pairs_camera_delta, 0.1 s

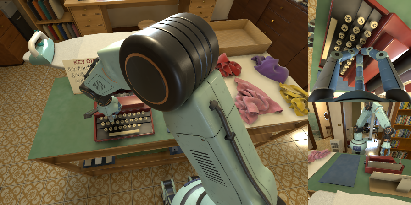R -200 56 687, -2 44 90, -14 -89 43, 8, tips 0 -12 147, 10 6 146, -10 6 147. Base. Head -8 56. Camera 1515, 0 -56 -83

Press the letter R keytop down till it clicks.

position x=+0 y=+0 z=+3 rotation rx=+3.3 ry=-0.2 rz=+0.1 grip=-8 thumb thumb_x=+0 thumb_y=+5 thumb_z=+0 index index_x=-4 index_y=-2 index_z=+0 middle middle_x=+4 middle_y=-3 middle_z=+0 | base forward=+0 left=+0 turn_left=+0.0 | head pan=+0.0 tilt=-0.1
